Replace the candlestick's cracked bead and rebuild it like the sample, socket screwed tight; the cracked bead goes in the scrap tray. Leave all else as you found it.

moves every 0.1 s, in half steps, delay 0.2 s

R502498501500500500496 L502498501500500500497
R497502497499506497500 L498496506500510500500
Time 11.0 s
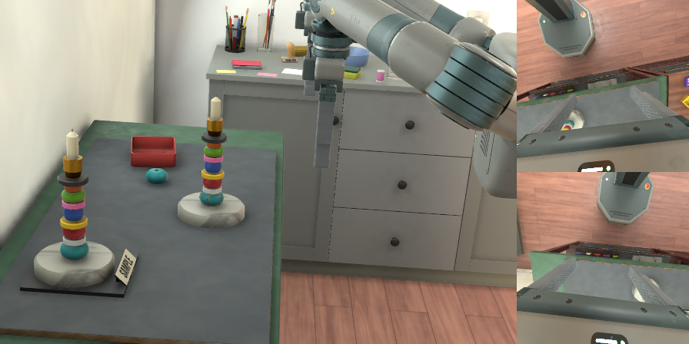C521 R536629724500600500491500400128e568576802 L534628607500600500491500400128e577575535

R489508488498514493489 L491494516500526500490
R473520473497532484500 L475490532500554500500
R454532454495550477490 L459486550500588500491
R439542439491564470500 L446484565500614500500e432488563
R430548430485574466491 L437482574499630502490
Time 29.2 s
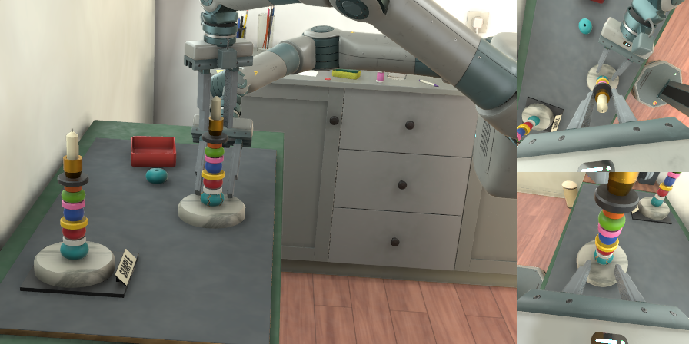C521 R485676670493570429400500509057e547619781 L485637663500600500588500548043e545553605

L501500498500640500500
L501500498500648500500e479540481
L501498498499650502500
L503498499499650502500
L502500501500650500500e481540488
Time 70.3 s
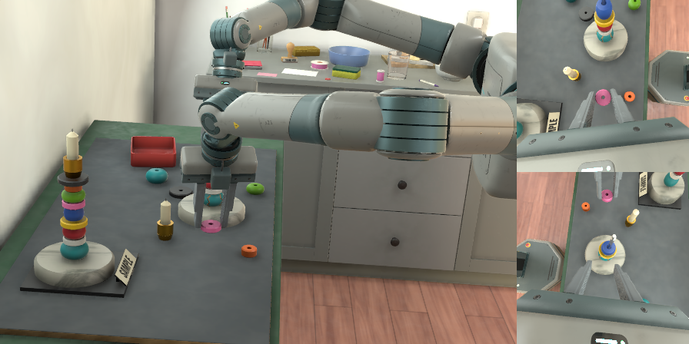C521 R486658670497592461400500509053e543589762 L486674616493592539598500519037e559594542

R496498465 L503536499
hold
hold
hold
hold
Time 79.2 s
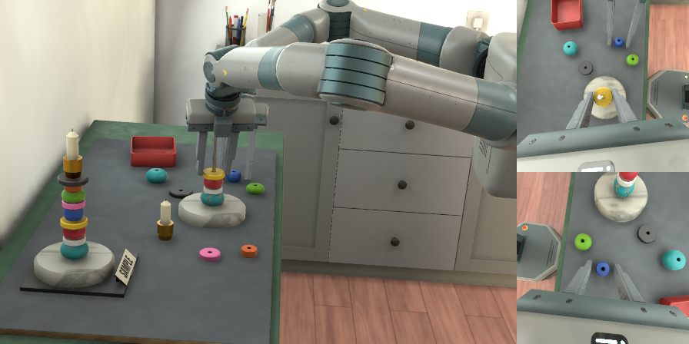C521 R495683711496592461400500509053e556603797 L485661664493592538598500519045e541582572

L503490499
L503474499
L503442499
L502406501
L502378501e515448511
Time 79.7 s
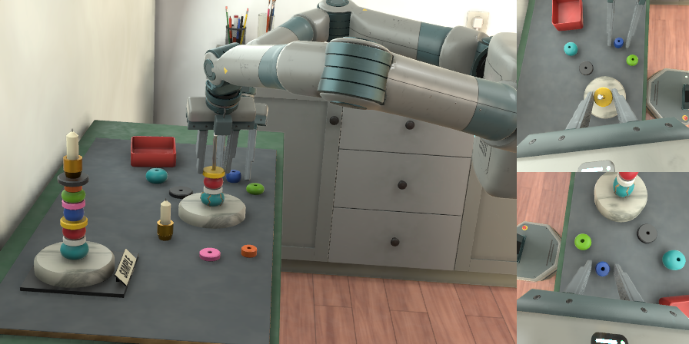C521 R495683711496592461400500509053e556603797 L484658664493592538598500519045e542581572

L502360501e518440516
R502490501 L505364491e520442510
R502476501 L510386476
R501456496 L515422446
R499434489 L522460410
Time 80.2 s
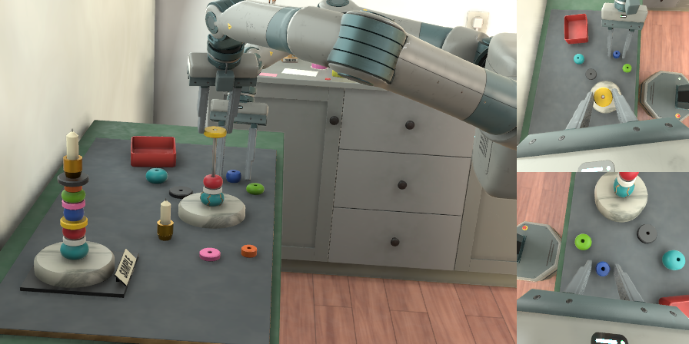C521 R495681711496592461400500509053e556603797 L485634663492592538598500519045e546570573

R494428467 L526506391
R486438437 L526552391e536538417
R479454407500500500503 L521592406
R475470385 L516620428
R470476375e445488388 L514634442
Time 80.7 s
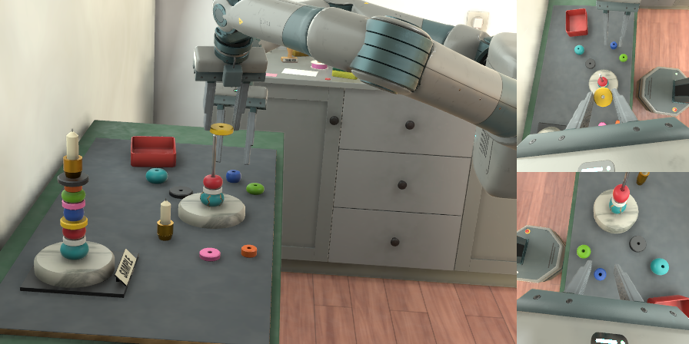C521 R493670703496592461400500509056e553597791 L489635645492592539598500519045e554573558

R472478370e447486381 L514640450
R474482370 L513642452
R479488372 L514642454
R483494381499500502503 L511634464e498566479
R488498398 L508620475e492556491
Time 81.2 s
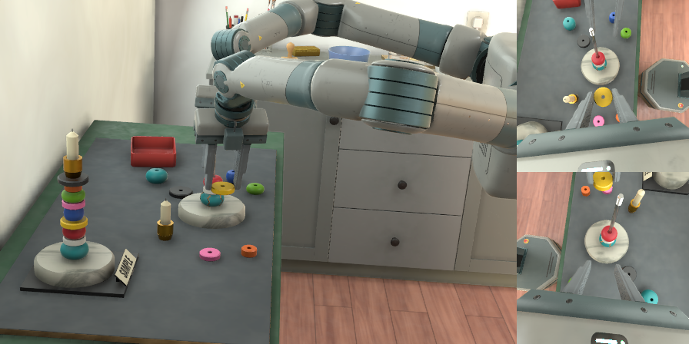C521 R487666678497592461400501509056e544595770 L491663634493592538598500519045e555587549

R494500420 L506594489e489542501
R496500446 L505566497
R499500470 L504538499
R500498485
hold
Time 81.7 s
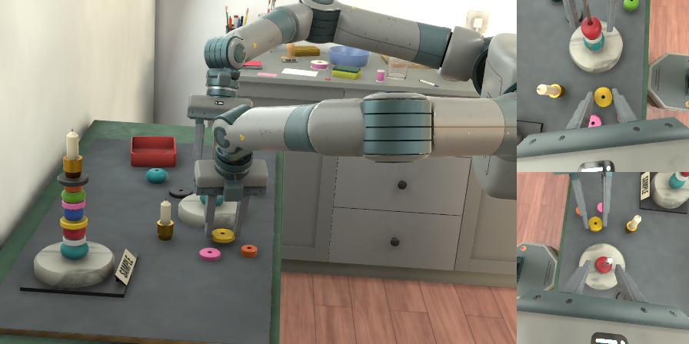C521 R485667663497592461400500509059e540596756 L491681631493592538598500519045e555595547

hold
hold
L501498503
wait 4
R503498503500500500475 L502498501500500500520
hold
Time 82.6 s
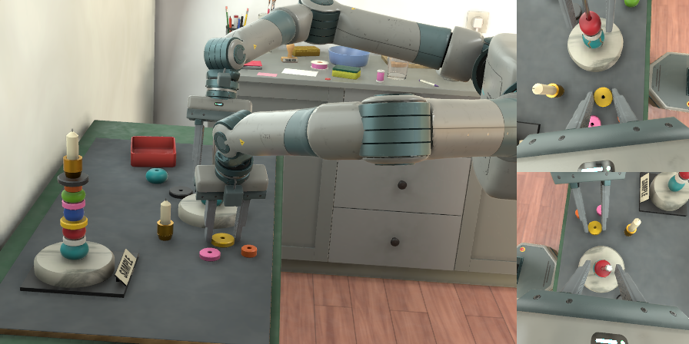C521 R485667662496592461400500509059e540596755 L491682631493592538598500519045e554595547

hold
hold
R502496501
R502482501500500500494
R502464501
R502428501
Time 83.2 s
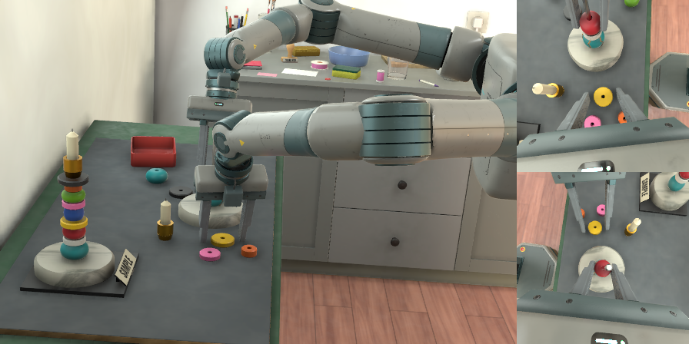C521 R485666662496592461400500509039e540596755 L491683631493592538598500519065e555595547

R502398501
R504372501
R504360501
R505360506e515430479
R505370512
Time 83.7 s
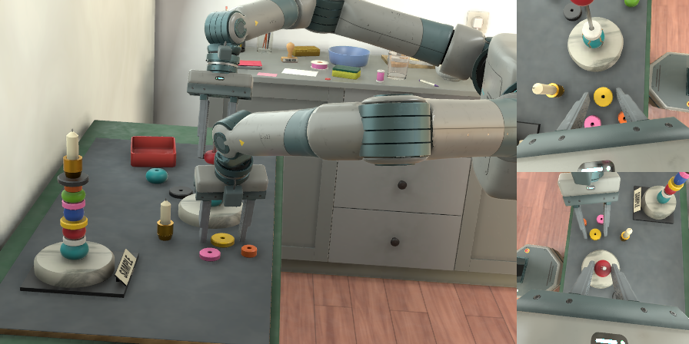C521 R485648662496592461400500509039e542586754 L491682631493592538598500519065e555595547

R506398535
R507432563
R510474593
R511510612 L503494505
R510554608 L503480503
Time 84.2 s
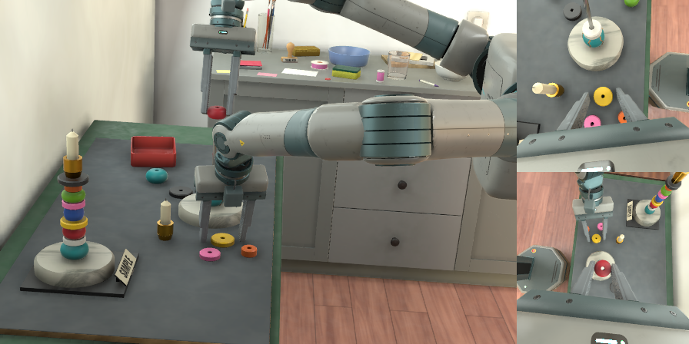C521 R485629669496592461400500509039e546577758 L491682631493592539598500519065e554595547

R510588593 L503462505
R508614574e504560566 L500438513
R508626561 L496422526500500500494
R507632557 L489424562
R508636555 L483440595e452464573
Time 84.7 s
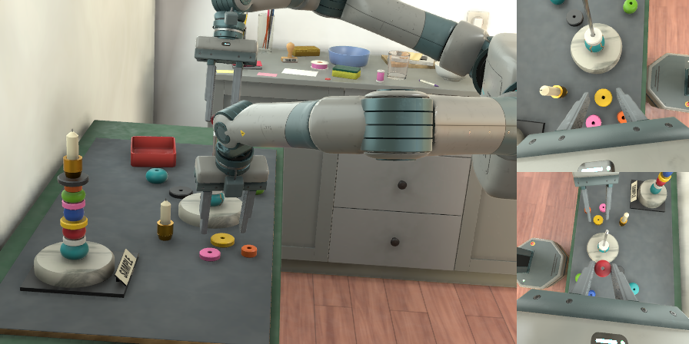C521 R487646687496592461400500509039e548585775 L491675632493592539598500519059e555592548

R507636552 L478462623e436470597
R506634548 L475480633e433478607
R506620535 L478498625
R506602521 L481508607
R504572508 L488510578
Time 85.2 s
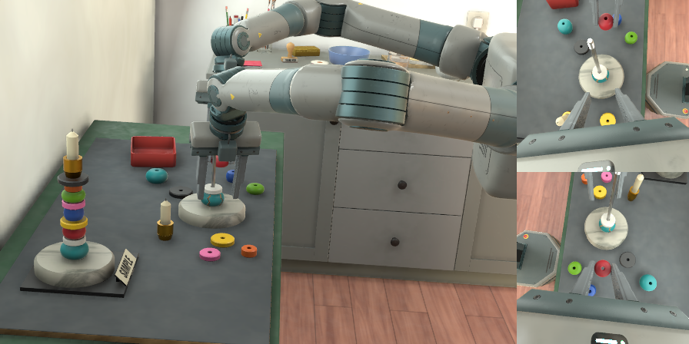C521 R487672696497592461400500509039e549599784 L487668654493592538598500519059e545586564

R504548501 L493508550
L498504527
hold
hold
hold
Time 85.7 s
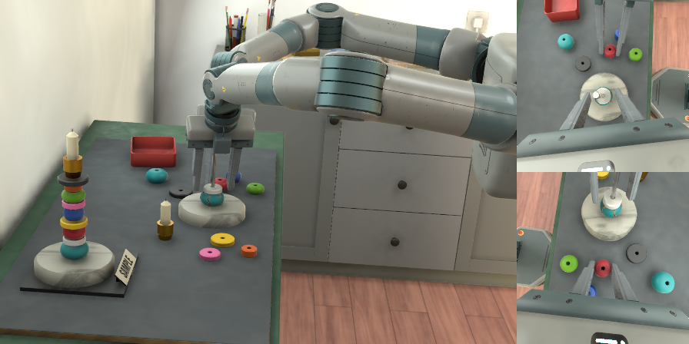C521 R488682697496592461400500509039e549605784 L485669664493592538598500519059e540587572

hold
L502498501
hold
R503500499
hold
hold
R501500498500500500520 L502498501500500500474
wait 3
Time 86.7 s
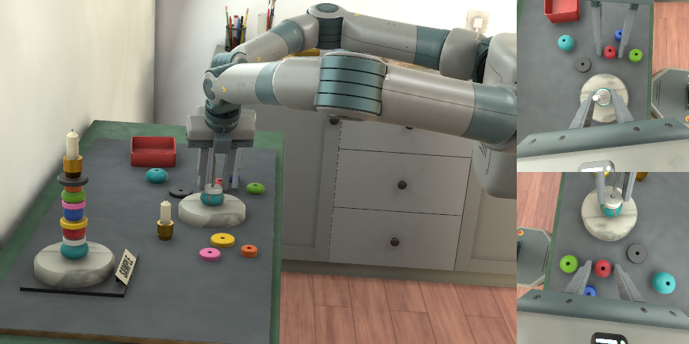C521 R487683697496592461400500509059e548605784 L485669664493592538598500519037e540587572

L502490501499500502494
L503476499
L503448499
L503416499
R504490501 L502386501e512450508
R504478501 L504368501e515440511
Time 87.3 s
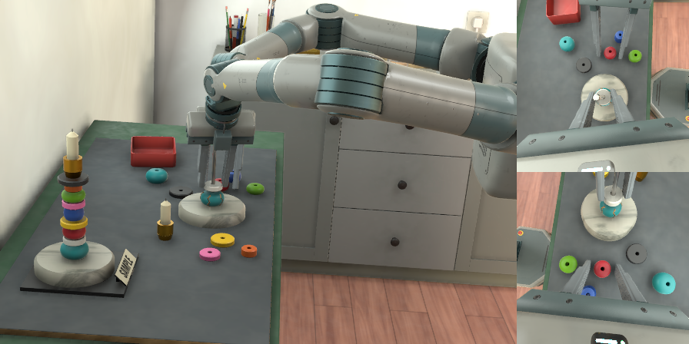C521 R487683697496592461400500509059e548605784 L485665664492592538598500519037e541584572

R503458499 L504360501e517438514
R502436492 L504358501e516440516
R500432473500500500504 L505370491
R498442445 L508396475
R495464415500500500508 L515428446
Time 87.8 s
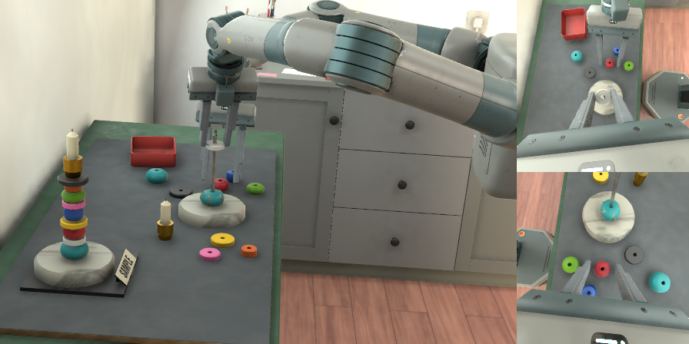C521 R488676696496592461400500509059e549601783 L485640664492592538598501519037e545572573

R494482391e466488410 L519460412
R494498379500500500509 L524484384
R494510379 L529498369e552520409
R495520389 L528506370e553524412
R496524406 L527510389
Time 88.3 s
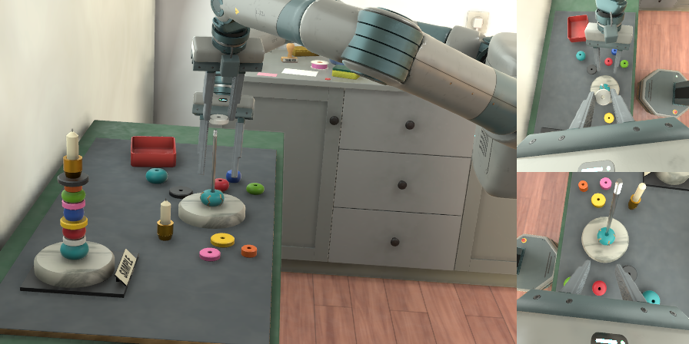C521 R486671679497592461400500509068e543598767 L487629650492592538598501519037e553571560

R495522429499500502500 L520510416
R498518453 L515508444
R500510475 L510504469
R501504490 L507500485
R501500496
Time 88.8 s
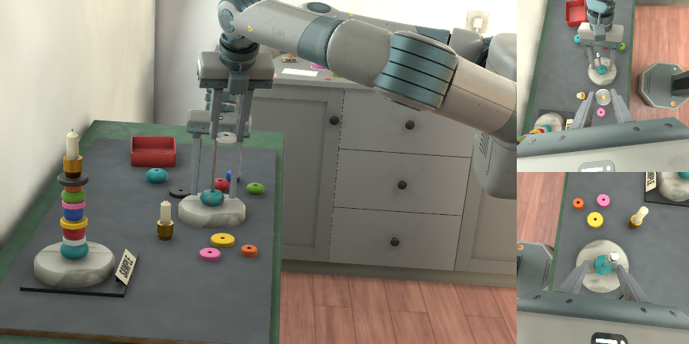C521 R485675662497592461400500509068e539601755 L491631631492592539598501519037e561574549

hold
hold
hold
hold
hold
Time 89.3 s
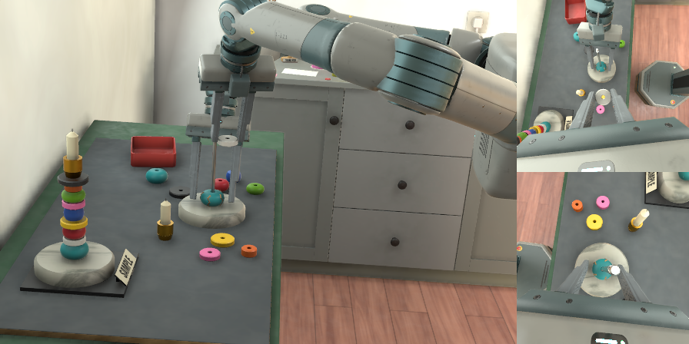C521 R485676661496592461400500509068e539601754 L491631630492592538598500519037e561575548

hold
R503496503 L503498505
hold
hold
R503498503
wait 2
R503498503500500500476
hold
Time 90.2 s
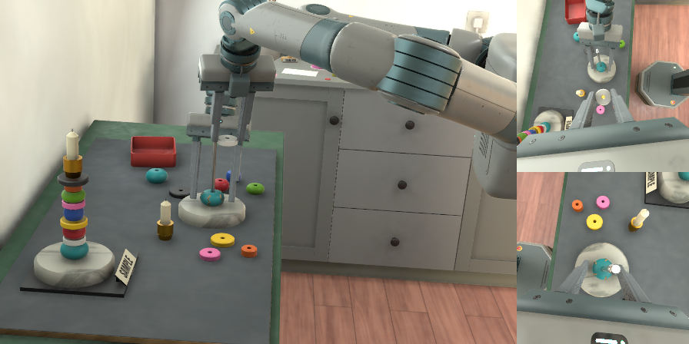C521 R485676662496592461400500509068e539601755 L491631630492592538598500519037e561575548

hold
hold
R502488501
R502472501500500500494
R502440501
R502404501
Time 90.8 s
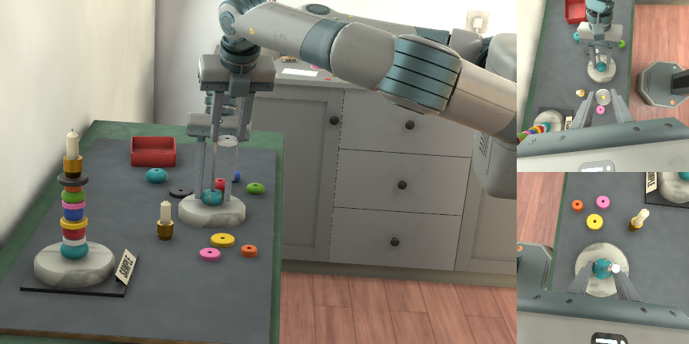C521 R485675662496592461400500509048e539601755 L491631630492592538598500519037e561575548

R502372501
R503354503
R503346503
R503342503e517420480
R502352507
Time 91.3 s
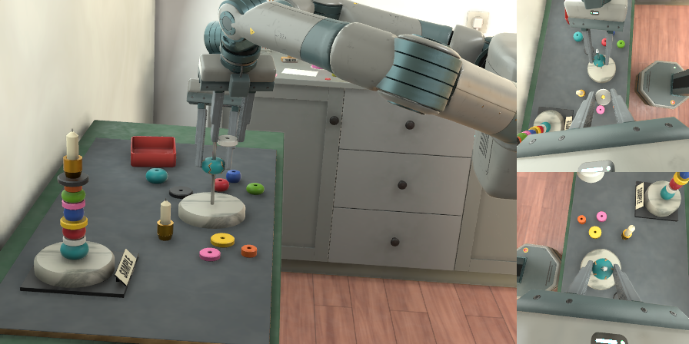C521 R485652662496592461400500509048e541589754 L491631630492592538598500519037e561575548

R497372518500502500500
R482406543500506500500
R465442579500510500500
R449482608500518500500
R441512626500524500500
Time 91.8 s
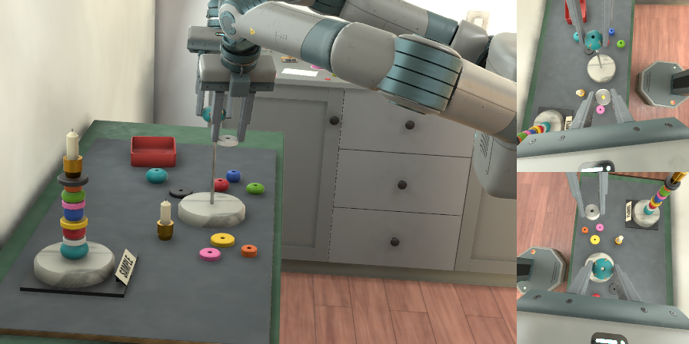C521 R482629667496592461401500512048e544577754 L491631630492592538598501519037e561574548

R440540630500532500500
R438558629499538502500
R440570626499542502500
R440576626500544500500
R441578626500544500500e509536553
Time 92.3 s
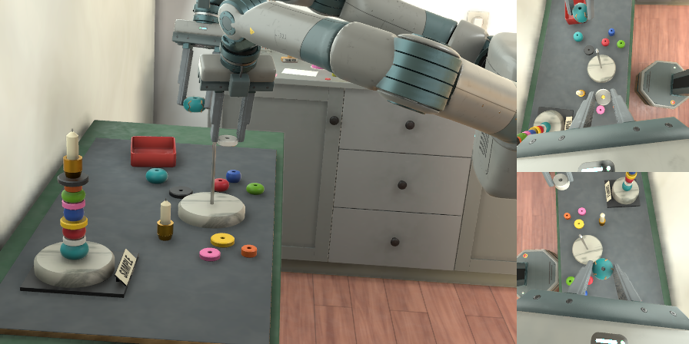C521 R470636691488592463405500532048e546582768 L491631630492592538598500519037e561574548

R440580626502546501500
R441580626502546501500
R442580624502544501500
R441578626499544502500
R441580626499544502500
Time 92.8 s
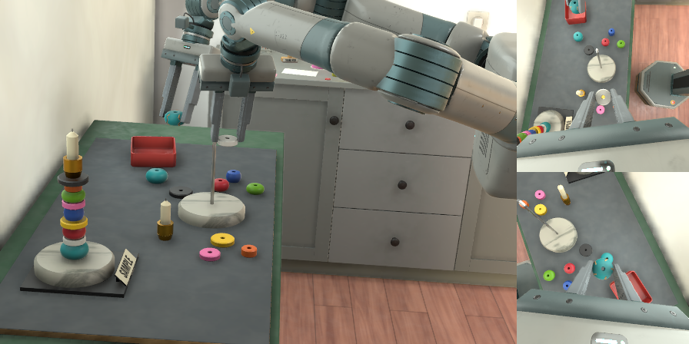C521 R458652715477592468419500559048e548589778 L491631630492592538598500519037e561575548

R445574621501544503500
R452568606502538501500
R463552585502530501500
R475536559502522501500
R487520536
